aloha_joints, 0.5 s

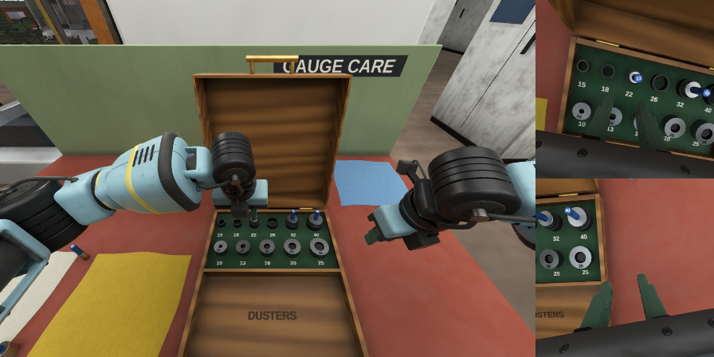R joints 123 61 -98 135 -99 81 -115, 406 -235 152, 26 4 -96, 17 -99 1, 34. L joints 100 23 -77 105 -112 97 -101, 489 56 121, 23 -1 -97, -1 -100 1, 31. Torso joints 446. Base. Head 0 41. Camera 175 0 517, 75 0 -66, 0 -100 0
[1.746, 0.395, -1.352, 1.841, -1.950, 1.699, -1.769, 0.28, 2.145, 1.063, -1.708, 2.357, -1.733, 1.417, -2.003, 0.31, 0.446, 0.000, 0.000, 0.000, 0.003, 0.721]

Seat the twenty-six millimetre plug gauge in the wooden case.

[1.703, 0.706, -1.305, 2.054, -1.902, 1.697, -1.799, 0.31, 2.144, 1.062, -1.709, 2.357, -1.733, 1.418, -2.002, 0.31, 0.446, 0.000, 0.000, 0.000, 0.003, 0.721]
